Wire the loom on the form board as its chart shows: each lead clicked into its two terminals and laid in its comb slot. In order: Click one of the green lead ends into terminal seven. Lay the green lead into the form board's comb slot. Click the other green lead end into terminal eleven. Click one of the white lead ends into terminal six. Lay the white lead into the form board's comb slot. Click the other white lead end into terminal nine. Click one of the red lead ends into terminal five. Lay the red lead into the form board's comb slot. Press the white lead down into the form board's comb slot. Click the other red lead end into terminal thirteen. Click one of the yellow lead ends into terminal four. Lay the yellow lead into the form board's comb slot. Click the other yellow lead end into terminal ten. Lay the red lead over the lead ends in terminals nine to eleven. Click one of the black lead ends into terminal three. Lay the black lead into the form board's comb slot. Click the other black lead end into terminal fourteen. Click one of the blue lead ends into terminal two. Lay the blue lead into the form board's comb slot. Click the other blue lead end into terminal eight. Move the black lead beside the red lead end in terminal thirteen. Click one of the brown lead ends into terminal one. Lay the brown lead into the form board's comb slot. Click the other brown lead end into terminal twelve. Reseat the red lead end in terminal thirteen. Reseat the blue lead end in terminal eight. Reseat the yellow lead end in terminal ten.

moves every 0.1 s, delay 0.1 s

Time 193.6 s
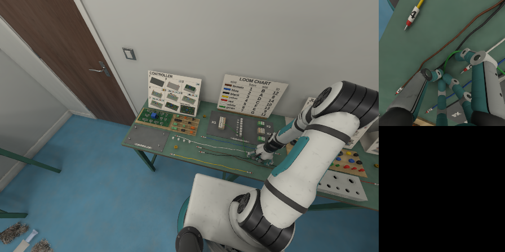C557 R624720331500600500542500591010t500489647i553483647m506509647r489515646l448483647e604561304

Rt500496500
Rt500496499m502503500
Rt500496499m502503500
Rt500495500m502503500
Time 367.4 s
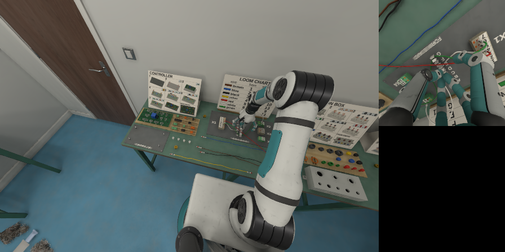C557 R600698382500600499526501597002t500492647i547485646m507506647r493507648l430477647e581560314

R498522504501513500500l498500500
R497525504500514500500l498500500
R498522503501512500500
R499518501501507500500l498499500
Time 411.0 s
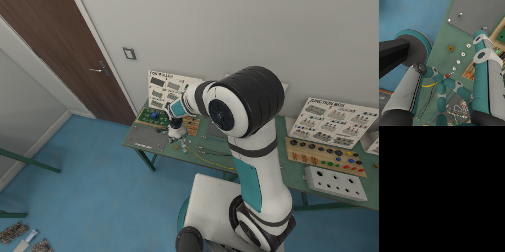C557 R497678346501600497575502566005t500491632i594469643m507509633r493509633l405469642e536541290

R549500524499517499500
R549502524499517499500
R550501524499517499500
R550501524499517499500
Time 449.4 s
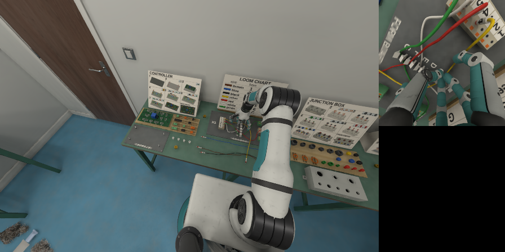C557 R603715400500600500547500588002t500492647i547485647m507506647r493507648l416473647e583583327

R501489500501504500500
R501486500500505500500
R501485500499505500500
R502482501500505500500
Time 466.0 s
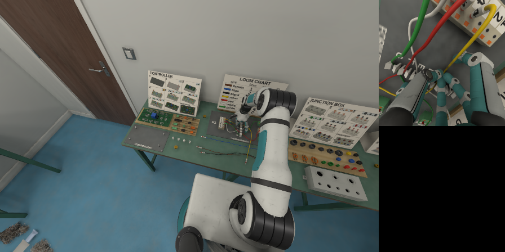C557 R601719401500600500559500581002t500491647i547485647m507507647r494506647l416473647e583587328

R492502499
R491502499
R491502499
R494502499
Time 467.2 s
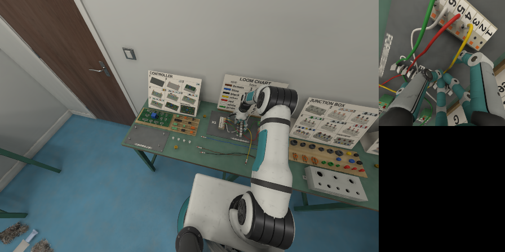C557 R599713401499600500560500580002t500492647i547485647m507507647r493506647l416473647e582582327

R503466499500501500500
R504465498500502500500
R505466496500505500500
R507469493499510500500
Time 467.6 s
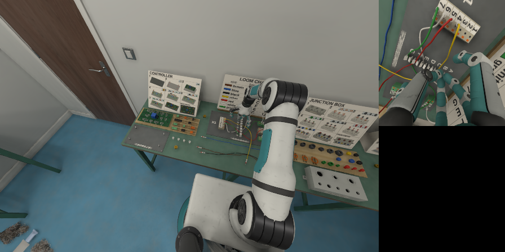C557 R601697400500600500565500576002t500492647i547485647m507507647r493506647l416473647e581572322

R509476486499521500500
R512483481500531500500
R514487477500537500500
R513488478500535500500
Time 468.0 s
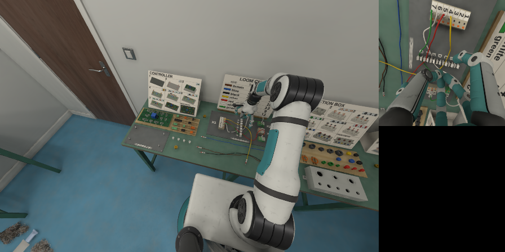C557 R605690393500600500589500546002t500492647i547485647m507507647r493506647l416473647e583564316

R508492486500522500500
hold
hold
hold
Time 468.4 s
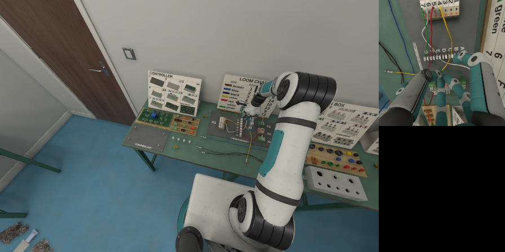C557 R607689390500600500596500527002t500492647i547485647m507507647r493506647l416473647e584561314

R497497477500518500500t500504495i527492501m495495490r505496490l471490482
R494495455500536500500t500503485i560481487m497497486r503498486
R493493446500542500500t500498487i553483487m499501487r501502487
R494494447500542500500t500494492i533489487m502507495r498507495
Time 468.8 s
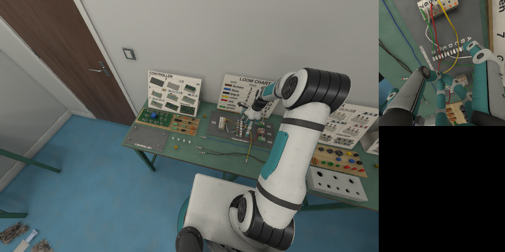C557 R605687376500600500599500486000t500492636i596469641m506505636r494505636l389464631e582552307

R494495448499543500500t500491496i516495489m503508496r497508496
R494496449499543500500t500492499i509497492m503506498r497507499
R496502451500542500500i506498495
R499509453500542500500t500498500
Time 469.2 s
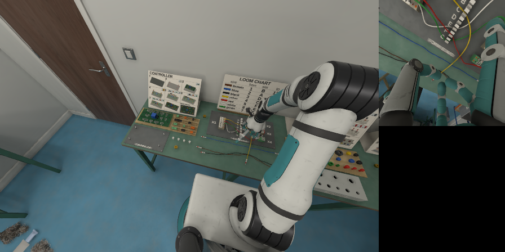C557 R603686354500600500571500430016t500483633i612464630m509513633r491513633l387463629e581543296

R502516457499540500500
R504522462499538500500
R505526464500537500500
R506525467500534500500
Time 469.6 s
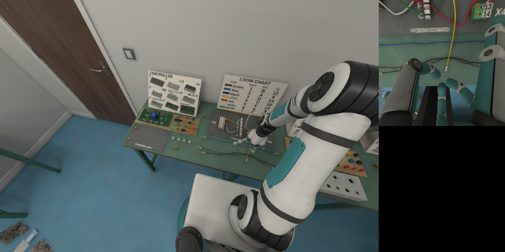C557 R605695337500600500521500402018t500483633i613463629m510513633r490514633l387463629e584543294

R504516479500521500500
R501505492500508500500
hold
hold
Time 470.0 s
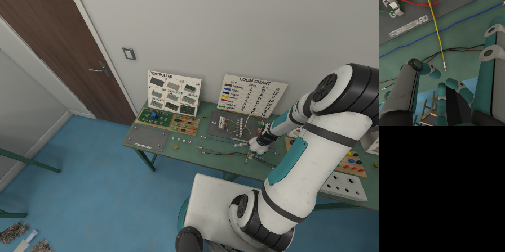C557 R605700332500600500501500400018t500483633i613463629m510513633r490514633l387463629e587544295

hold
hold
R500499500500501500500
R499499501501502501500
R498500502502503501500
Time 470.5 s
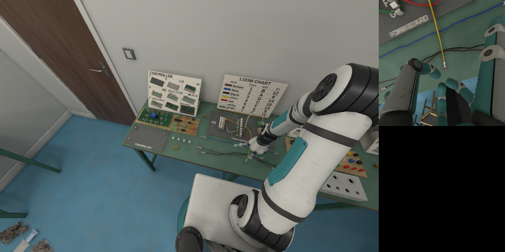C557 R605700333499600500500500400018t500483633i613463629m510513633r490514633l387463629e587544295

R498500503502505501500
R497500505503506501500
R497500506503507502500
R497500506503508502500
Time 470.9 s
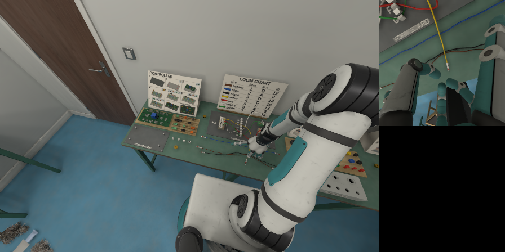C557 R604700335498600504491504400018t500483633i613463629m510513633r490514633l387463629e587544296

R498500508504509502500
R498500509505510502500
R498499509505512502500
R499499509505513501500
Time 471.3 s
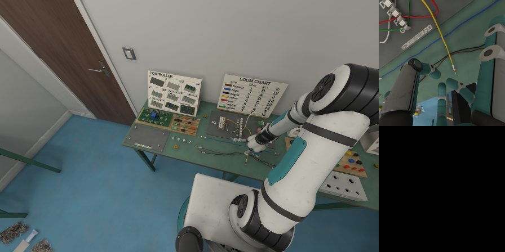C557 R603700339496599511476509403018t500483633i613463629m510513633r490514633l387463629e587545296

R500499510505514501500
R501499510505515501500
R503499510505515501500
R504499509505516501500
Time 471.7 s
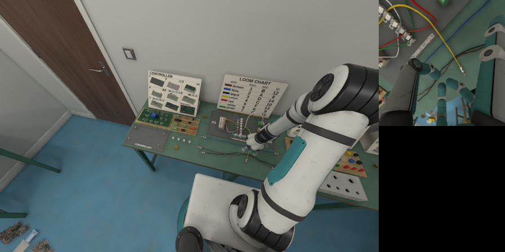C557 R603700344497598517458515411018t500483633i613463629m510513633r490514633l387463629e587545297

R505499509505517501500
R507499508505518500500
R508499506504518500500
R509499504503519500500
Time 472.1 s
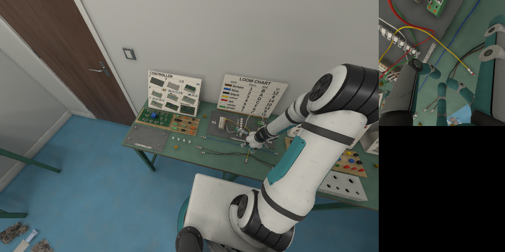C557 R606700348502597524436520426018t500483633i613463629m510513633r490514633l387463629e587546297

R509500502503519500500
R509500500503520500500
R510500498502520500500
R510501496501520500500
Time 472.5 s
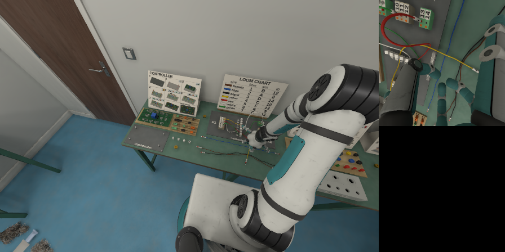C557 R610700349510596526415522451018t500483633i613463629m510513633r490514633l387463629e587546298

R509502494500520500500
R508502493500519500500
R507502491499519500500
R506503490498519501500
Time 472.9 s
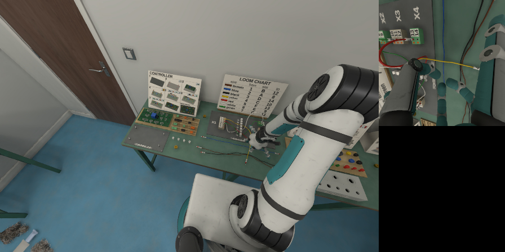C557 R614701347516596523406522475018t500483633i613463629m510513633r490514633l387463629e587547298

R504504490497518502500
R502505490497517502500
R500505489497517502500
R498505490498516502500
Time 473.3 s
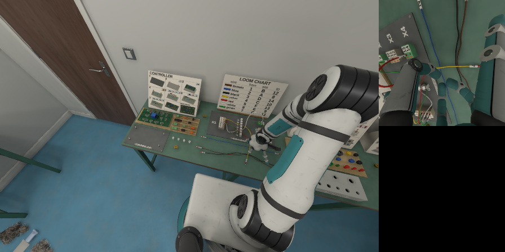C557 R615704342519597514402519503018t500483633i613463629m510513633r490514633l387463629e587548300

R497506491498515503500
R497506491498514503500
R496506492498513503500
R495506493498512503500
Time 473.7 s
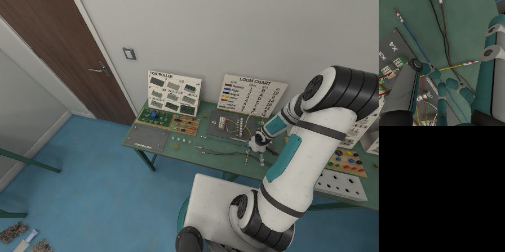C557 R614707338518598507404516523018t500483633i613463629m510513633r490514633l387463629e588549302

R494505493498511503500
R494504494498510503500
R495504495498509502500
R496504496498507502500
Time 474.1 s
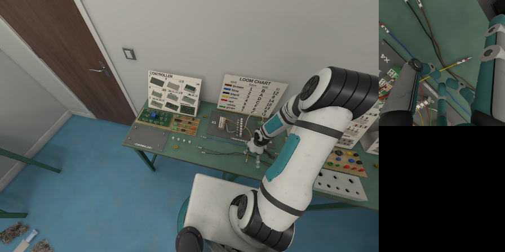C557 R611709336515599502408513536018t500483633i613463629m510513633r490514633l387463629e588551303

R496503497499506502500
R496503497500505502500
R497502497500504502500
R498501498499503501500
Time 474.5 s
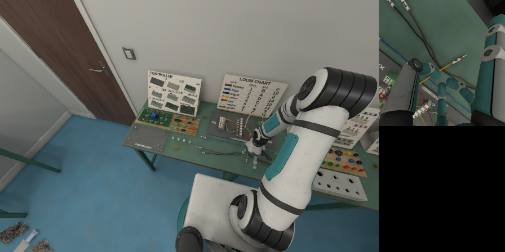C557 R609710335512599499411511543018t500483633i613463629m510513633r490514633l387463629e588552304

hold
R500500499500501500500
hold
hold
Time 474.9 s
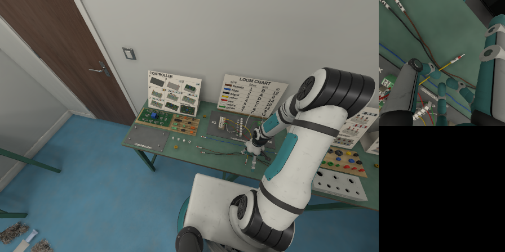C557 R609711335512599498412511546018t500483633i613463629m510513633r490514633l387463629e588552305

R496508491500499502500
R492516484501498504500
R491519482501497505500
R492517483501498504500
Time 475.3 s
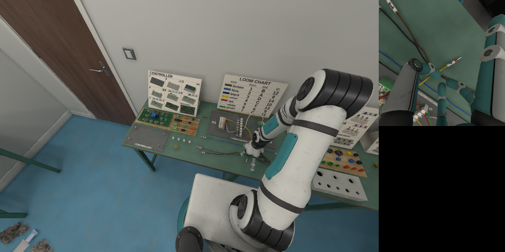C557 R607715331508600499411507544018t500483633i613463629m510513633r490514633l387463629e591555307

R494515487501499503500
R496512493500499502500
R498511497
R500510499
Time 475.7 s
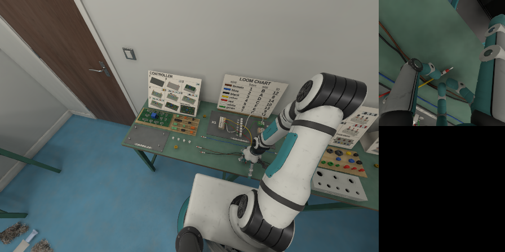C557 R604722327504600499409504542018t500483633i613463629m510513633r490514633l387463629e593560309

R500507499
R500504498
R500503499
R500503499
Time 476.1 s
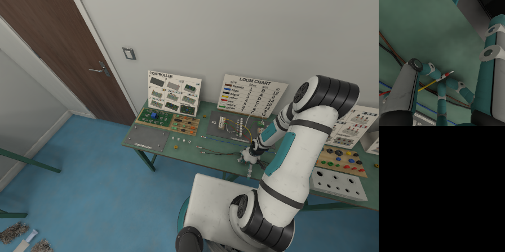C557 R604725327504600499409504542018t500483633i613463629m510513633r490514633l387463629e594562311

hold
hold
Rt500502500m499499500r501499500
Rt500505500m497496500r503496500
Rt500505500
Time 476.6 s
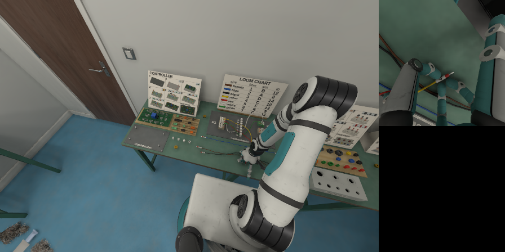C557 R604725327504600499409504542016t500484633i613463629m509513632r491513633l387463629e594562311

Rt500505500m497496500r503496500
Rt500505500m497496500r503496500
Rt500505500m497496500r503496500
Rt500500499m499500500r504495500
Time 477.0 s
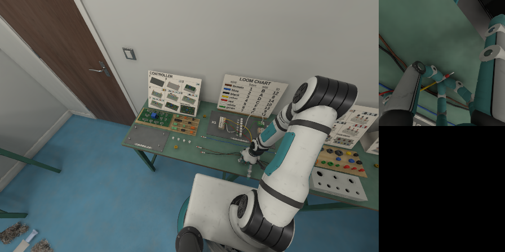C557 R604725327504600499409504542005t500490634i613463629m507508634r493509634l387463629e594562311

Rt500503498m498498498r502498498
Rt500506496i497501503m496496496r503496496l503501503
Rt500506497i494502506l506502506
Ri493502506l507503506
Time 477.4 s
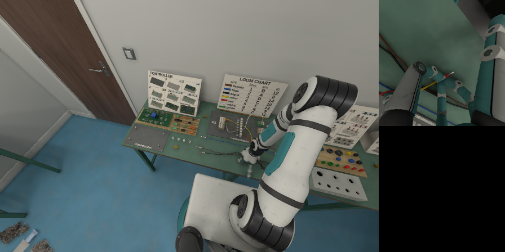C557 R604725327504600499409504542004t500491633i610464632m507509634r494508634l389464631e594562311

Ri493502506l507503506
Ri494502504l506502505
Ri496501503l506502505
Ri497501502l506502504
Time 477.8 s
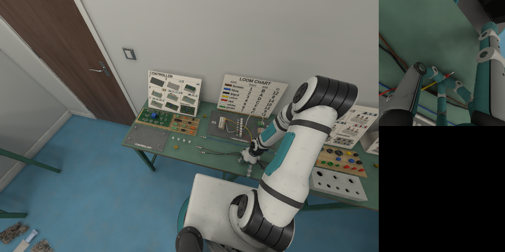C557 R604725327504600499409504542004t500491633i603467638m507509634r494508634l395466636e594562311

Ri495502503l503501502
hold
Rl505501504
Ri494502504
R500499499
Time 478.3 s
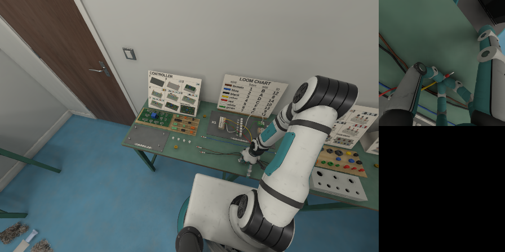C557 R604725327504600499409504542004t500491633i601467638m507509634r494509634l397467638e594562311

R500496499i493502504l501500501
R500493499
R500491498
R500488499i496501502
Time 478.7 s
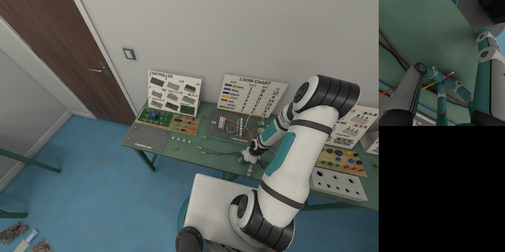C557 R604723327504600499409504542004t500491633i596469641m507509634r494509634l398467639e593560309

R501484499501500499500
R502481500501500498500
R501481500500500498500
R501481501500500498500
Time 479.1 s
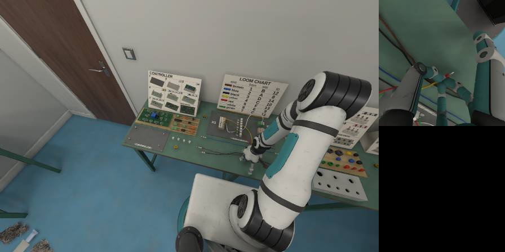C557 R605716327506600500409505542004t500491633i594469643m507509634r494509634l399467639e590554305

R502481501500500498500
R502481500500500498500
R502481500500500498500
R502481501500500498500
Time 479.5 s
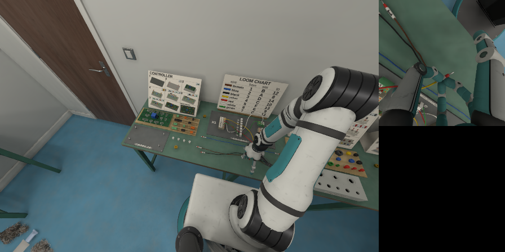C557 R606707328509600500410508542004t500491633i594469643m507509634r494509634l399467639e587547300

R501482501500500498500
R501486500
hold
hold
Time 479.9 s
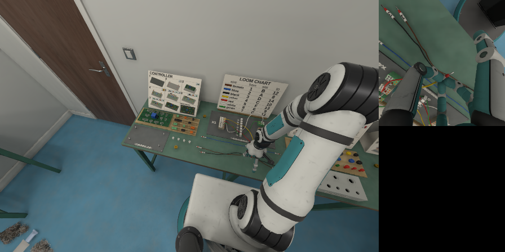C557 R606701328511599500410510542004t500491633i594469643m507509634r494509634l399467639e585544296

hold
hold
hold
R509498509503490497500
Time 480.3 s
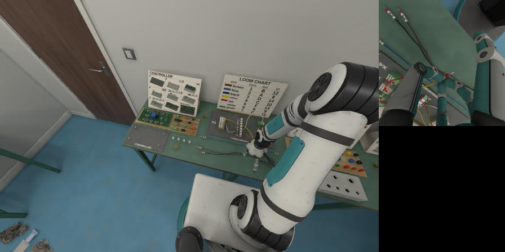C557 R606702328511599500410510542004t500491633i594469643m507509634r494509634l399467639e585544296

R519496520506479494500
R521495525506475494500
R517494525506475494500
R514494524506475494500
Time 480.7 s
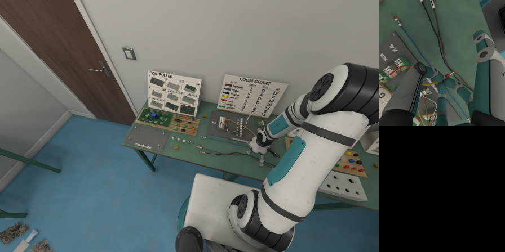C557 R614700339517598513402516511004t500491633i594469643m507509634r494509634l399467639e586545296

R511494523506474495500
R509493522505474496500
R506493520504475496500
R503495515503477497500
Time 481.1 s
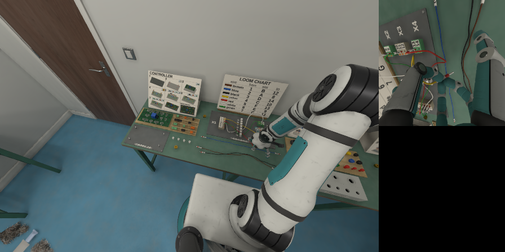C557 R617698349516595526406522475004t500492633i594469643m507509634r494509634l399467639e588545296

R502495512502479498500
R501495511502479498500
R499496510501477498500
R498497507499476498500
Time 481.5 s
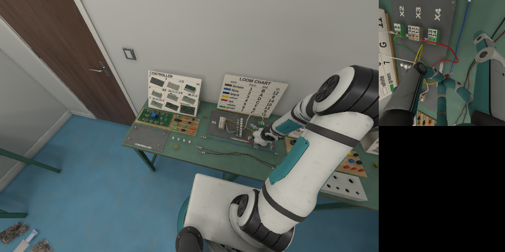C557 R617697355508594533423527443004t500492633i594469643m507509634r494509634l399467639e590546296

R499498503498475498500
R499499500498474498500
R499500496497474498500
R500500493496475498500
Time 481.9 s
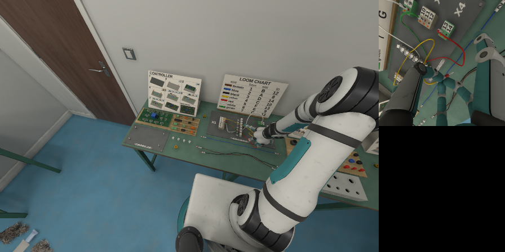C557 R616697355500595531447527420004t500492633i594469643m507509634r494509634l399467639e592546295

R502500490495475498500
R504501488493476497500
R507501485492476496500
R509501482492476496500
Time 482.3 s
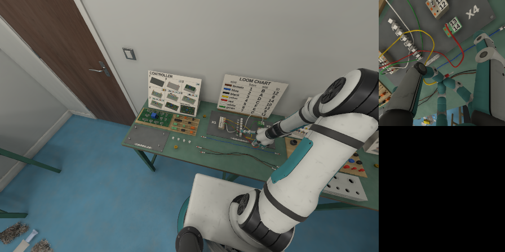C557 R618697350494598521481519404004t500492633i594469643m507509634r494509634l399467639e594547295

R513501480491477496500
R516501478490477495500
R520500477489477494500
R518499481490482494500
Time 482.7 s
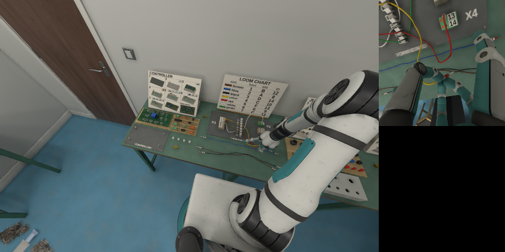C557 R626698340498600503520504402004t500492633i594469643m506509634r494509634l399467639e596548295

R510499490495491497500
R502499496
R500499499499500499500
hold
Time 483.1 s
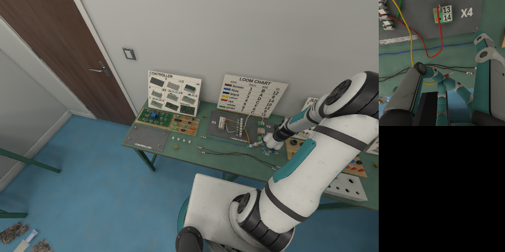C557 R627698338500600500524500403004t500492633i594469643m506509634r494509634l399467639e596548295

hold
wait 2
R499499499
hold
R499499500
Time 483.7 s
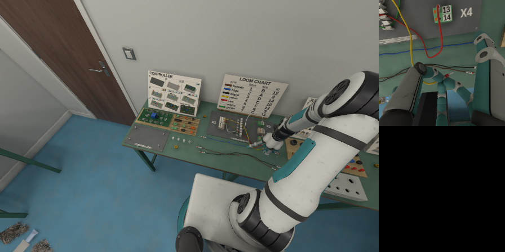C557 R627698338500600500524500403004t500492633i594469643m506509634r494509634l399467639e596548295

hold
hold
hold
R505499502501484501500
R511499506501468501500
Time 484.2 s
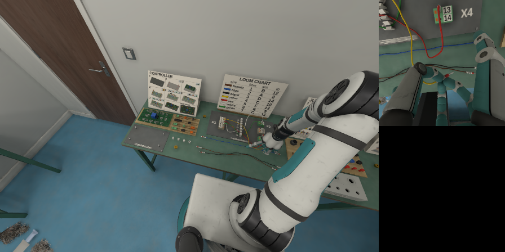C557 R628698339499600500533500405004t500492633i594469643m506509634r494509634l399467639e597548295

R513500509501462501500
R513500509500462502500
R513499508500462502500
R513499508500462501500
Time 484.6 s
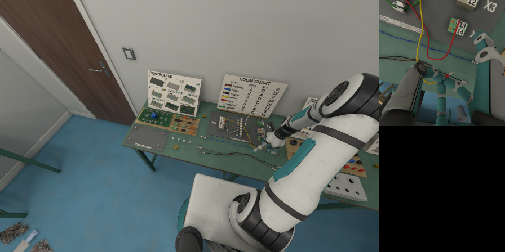C557 R633698343497600500578502438004t500492633i594469643m506509634r494509634l399467639e600551297

R512499508500463501500
R512500509500463501500
R512502509500464501500
R510506508499469501500
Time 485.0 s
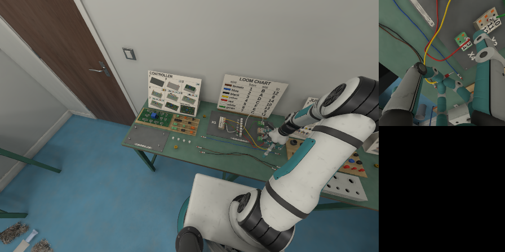C557 R638698347496600498598503482004t500492633i594469643m506509634r494509634l399467639e602555299

R507515507498481501500
R503523506497493502500
R501527506497499502500
R501527505498501501500
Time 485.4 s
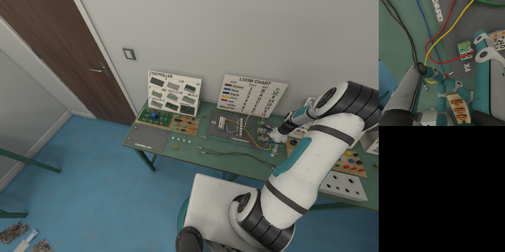C557 R640707350494600492600506505004t500492633i594469643m506509634r494509634l399467639e606564305

R500524504498501501500
R500520503
R501517503
R501514503500500500500
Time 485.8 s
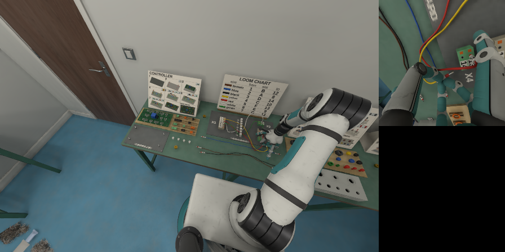C557 R641717352493599490600507504004t500492633i594469643m506509634r494509634l399467639e609572309

R500508502
hold
hold
hold
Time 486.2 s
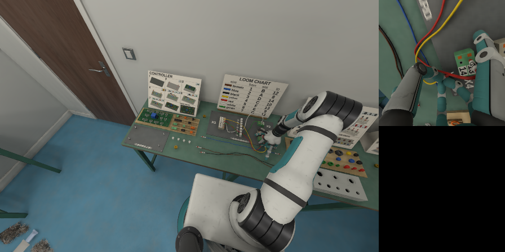C557 R641719353493599490600507504004t500492633i594469643m506509634r494509634l399467639e609575310

R499498502500499499500t500506495m496494495r504494494
R499497506t500508493i499500501m494492493r506492493
R499498507t500509493i497501502l501500500
R500499505
